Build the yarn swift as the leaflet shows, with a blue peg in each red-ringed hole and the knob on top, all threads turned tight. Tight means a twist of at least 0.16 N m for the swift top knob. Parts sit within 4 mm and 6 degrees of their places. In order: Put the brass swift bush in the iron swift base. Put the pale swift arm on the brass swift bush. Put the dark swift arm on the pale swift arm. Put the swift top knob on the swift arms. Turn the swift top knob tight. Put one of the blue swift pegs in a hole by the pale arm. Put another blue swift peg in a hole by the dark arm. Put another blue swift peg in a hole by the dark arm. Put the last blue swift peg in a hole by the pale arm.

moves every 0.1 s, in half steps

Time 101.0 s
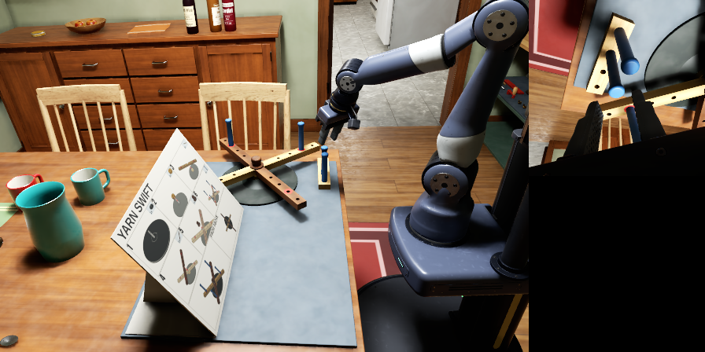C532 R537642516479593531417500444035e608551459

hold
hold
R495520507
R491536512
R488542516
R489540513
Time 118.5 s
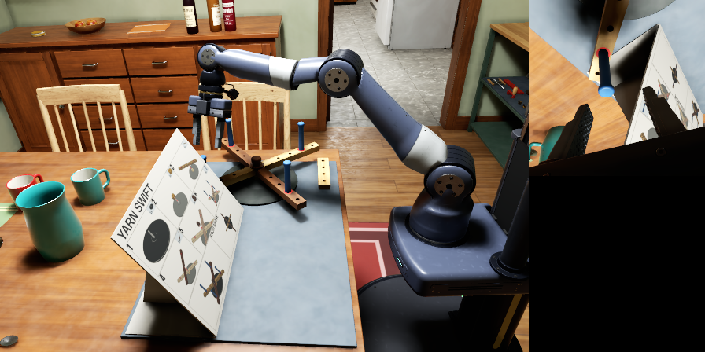C532 R453629495484592465592501460060e536584488

R542438493
R534452490
R520470495
R506488499
hold
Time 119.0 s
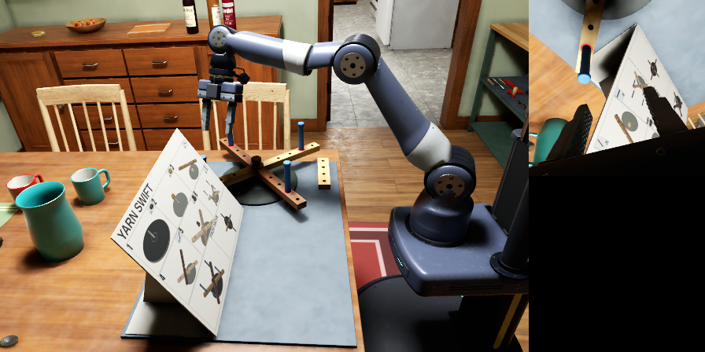C532 R461619493484592465592501460060e544575485

R495502503
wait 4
R494502506
hold
hold
hold
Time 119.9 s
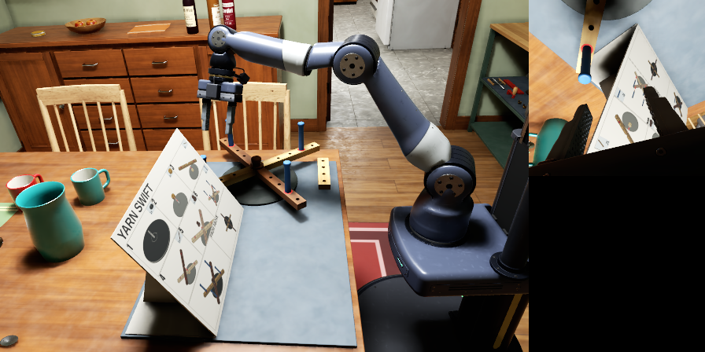C532 R460619493484592465592500460060e543575485

hold
hold
hold
hold
hold
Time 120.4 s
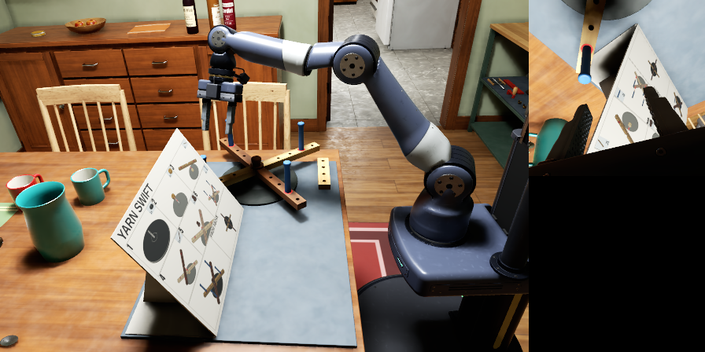C532 R460619493484592465592500460060e543575485

done
